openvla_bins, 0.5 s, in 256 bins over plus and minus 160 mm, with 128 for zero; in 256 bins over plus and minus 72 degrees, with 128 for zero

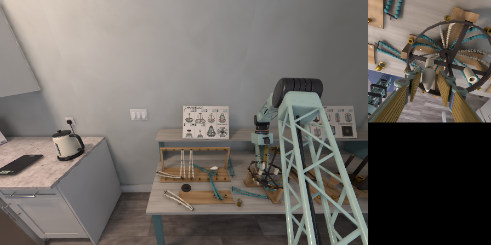R 594 319 931, 6 100 5, 99 -6 13, 42. Base. Camera 881, 0 -91 -42

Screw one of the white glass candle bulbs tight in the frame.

125 129 126 128 58 95 61 128 128 128
